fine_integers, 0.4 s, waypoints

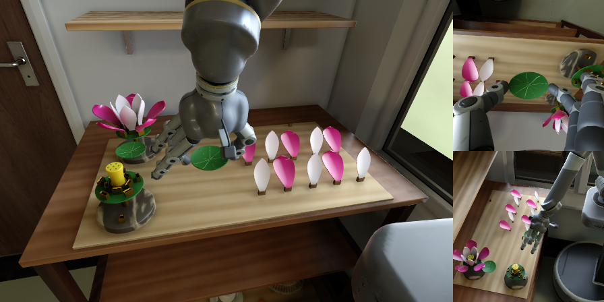R 412 328 187, 34 5 -94, -10 99 1, 78, tips 0 -52 176, 30 107 171, 0 50 178, -30 107 171. Camera -1 347 488, 81 -10 -57, -11 -99 2
41219,32800,18750,-1412,27846,467,7773,0,-5150,17592,3034,10663,17064,0,4953,17828,-3035,10664,17062

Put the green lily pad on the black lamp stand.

33479,47028,14947,-1419,27958,627,6319,0,-4710,17581,3034,10655,17070,0,4307,17816,-3034,10657,17069
